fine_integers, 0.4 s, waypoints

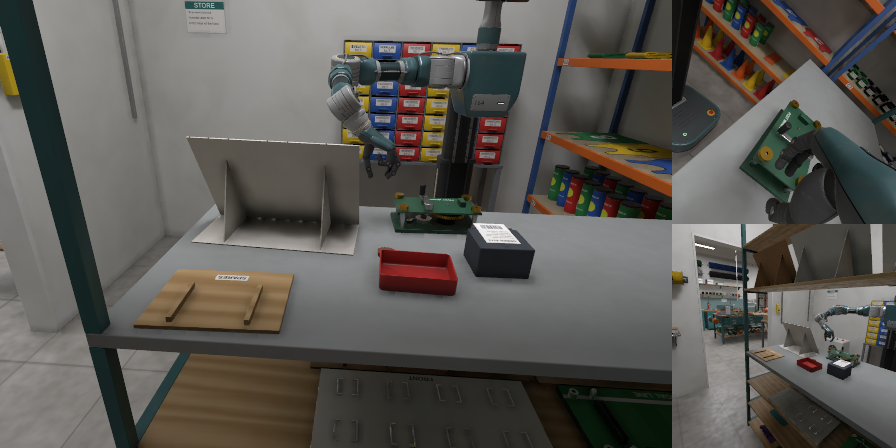R 433 -418 146, 2 2 -100, 0 100 2, 33, tips 15 22 124, 24 71 125, 6 71 125, -10 40 66, -22 39 59. Base. Camera 1534 -607 455, -92 6 -39, 5 100 2
43318,-41771,14550,-29,31231,332,3337,1481,2241,12436,2373,7072,12516,582,7086,12512,-974,4022,6604,-2155,3939,5939,0,0,0

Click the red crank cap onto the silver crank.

39971,-52814,12958,660,31325,-22,3399,1497,2232,12434,2375,7077,12517,585,7059,12514,-976,4031,6578,-2139,3949,5937,11,7,3
